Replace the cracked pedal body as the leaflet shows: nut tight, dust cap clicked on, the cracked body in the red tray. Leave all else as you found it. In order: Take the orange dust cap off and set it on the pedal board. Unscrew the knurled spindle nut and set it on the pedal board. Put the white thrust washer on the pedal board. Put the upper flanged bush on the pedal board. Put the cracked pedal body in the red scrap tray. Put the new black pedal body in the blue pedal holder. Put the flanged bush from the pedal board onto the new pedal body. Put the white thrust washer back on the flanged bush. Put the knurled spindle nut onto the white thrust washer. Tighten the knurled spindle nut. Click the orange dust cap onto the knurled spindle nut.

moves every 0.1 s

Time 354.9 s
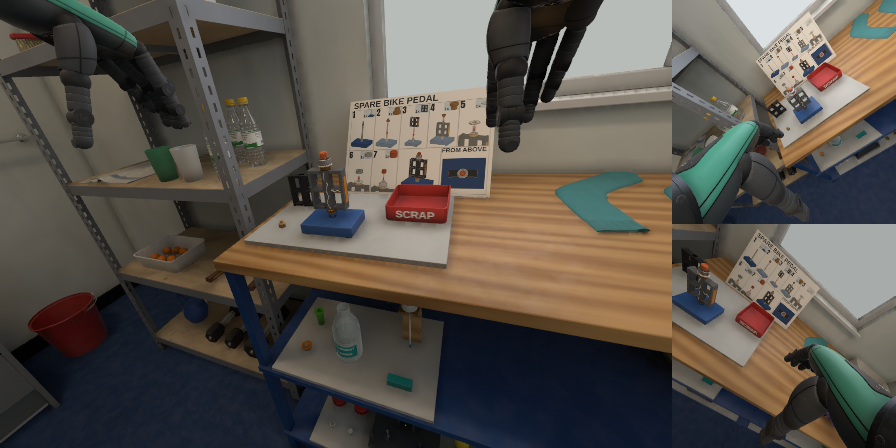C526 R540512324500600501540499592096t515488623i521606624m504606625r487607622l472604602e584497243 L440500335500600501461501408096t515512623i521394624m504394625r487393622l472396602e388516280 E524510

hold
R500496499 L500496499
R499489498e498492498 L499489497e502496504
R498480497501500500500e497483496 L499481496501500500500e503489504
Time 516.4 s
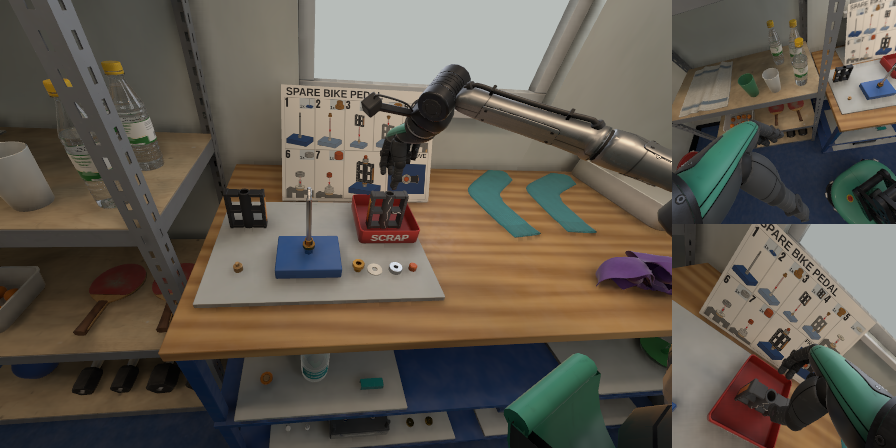C538 R532568386500600500491500600045t515516624i524577626m506577625r490540564l479538556e599528305 L383516262539591486533472410096t515512623i521394624m504394625r487393622l472396602e378530193 E472532

R453484497r500500501l500500502
R448493498500501500500r500500501
R446499497l500501501
R446500497500501500500l500501501
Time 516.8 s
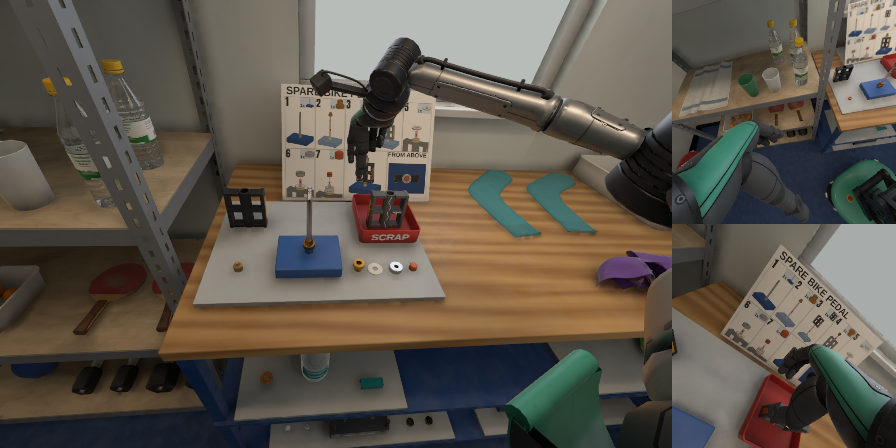C538 R512564385500600500492500600046t515516624i524577626m506577625r490540566l479538559e586524314 L383516262539591486533472410096t515512623i521394624m504394625r487393622l472396602e378530193 E472532

R446500497500501500500e459492519
R446500497e457489516
R446499497
R447499497501501500500
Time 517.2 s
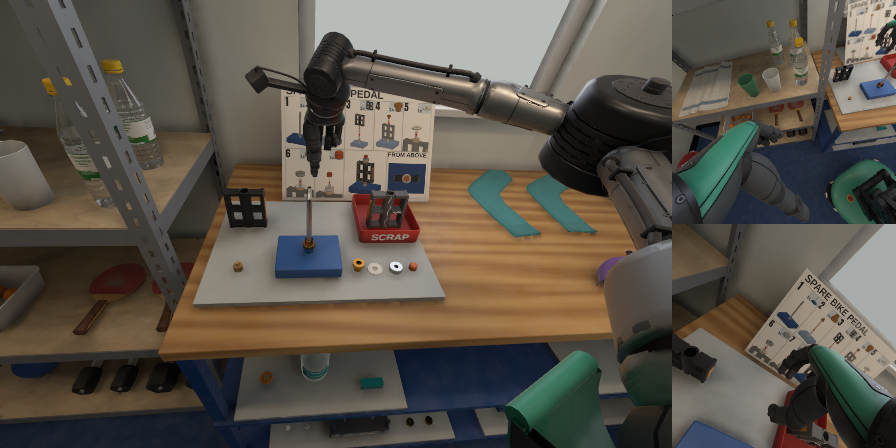C538 R490564384500600500493500600046t515516624i524577626m506577625r490540566l479539559e568520321 L383516262539591486533472410096t515512623i521394624m504394625r487393622l472396602e378530193 E472532

R447500497
R446500497500501501500
R446503497500501501500
R449507497e450501499
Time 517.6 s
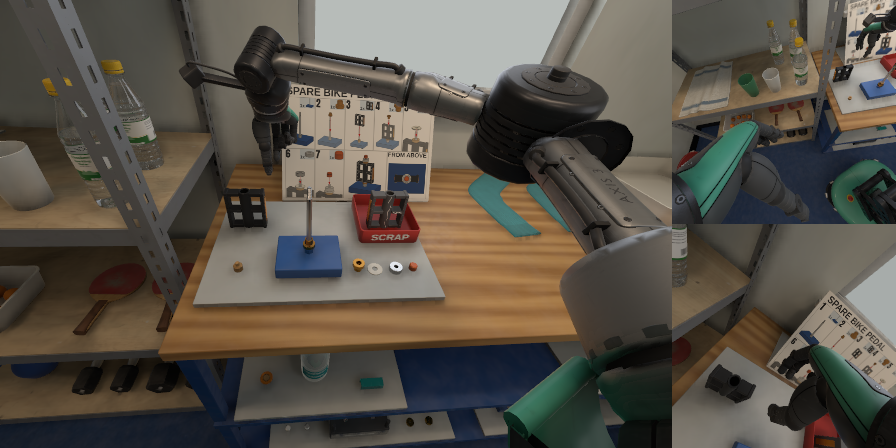C538 R467564382500600499495501600046t515516624i524577626m506577625r490540566l479539559e548520324 L383516262539591486533472410096t515512623i521394624m504394625r487393622l472396602e378530193 E472532

R459518498e460504497
R471526499
R485528499
R495522500
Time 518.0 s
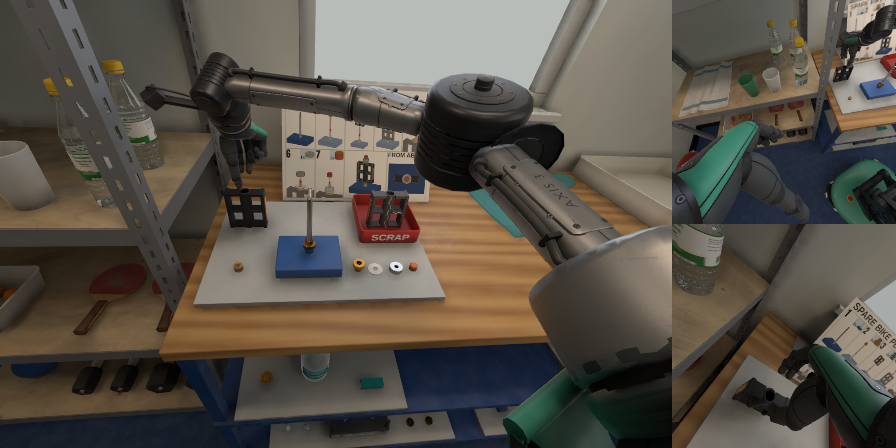C538 R454572382500600499495501600046t515516624i524577626m506577625r490540566l479539559e535523323 L383516262539591486533472410096t515512623i521394624m504394625r487393622l472396602e379530193 E472532

R500511500501501500500
R501504500
hold
hold
